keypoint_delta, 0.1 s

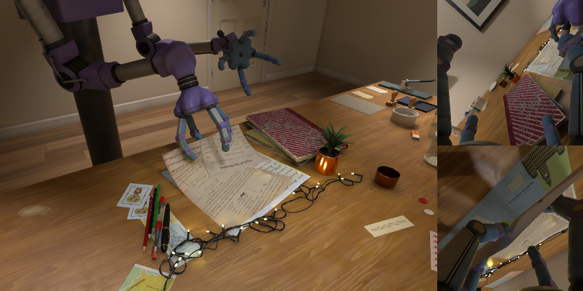R -18 445 725, 34 87 -34, 62 -49 -61, 58, tips 0 -15 179, 73 0 179, 0 63 186, -72 0 179. L 121 282 1030, 26 7 -96, -97 2 -26, 195, tips 0 110 179, 110 0 179, 0 -110 179, -110 0 179. Camera 505, 1 52 85, 100 -2 0

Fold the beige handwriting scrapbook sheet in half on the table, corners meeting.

R502497498507494493491506509t500500500i500500500m500486500r500500500 L500500500
